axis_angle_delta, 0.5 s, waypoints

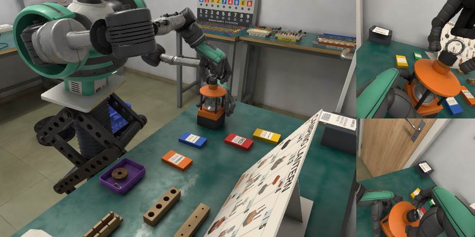R 442 84 183, 0 0 -100, 99 12 0, 45, tips 15 17 124, 24 77 126, 6 77 125, -9 40 65, -22 40 58. L 444 98 59, -17 -82 -55, -98 20 -1, 96, tips 15 12 123, 24 -105 125, 6 -107 125, -10 -41 64, -21 -40 59. Base. Camera 616 -802 561, -28 81 -52, 95 32 -1

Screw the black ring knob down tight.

right position: -0.1 0.1 2.9; gripper: 5.0; thumb: 0.0 -0.4 0.0; index: 0.0 0.3 0.0; middle: 0.0 0.4 0.0; ring: 0.0 0.0 0.0; little: 0.1 -0.1 0.1
left position: 0.0 0.0 0.0; thumb: 0.0 0.0 0.0; index: 0.0 0.0 0.0; middle: 0.0 0.1 0.0; ring: 0.0 0.1 0.1; little: 0.0 0.0 0.0
base: 0.0 0.0 0.0
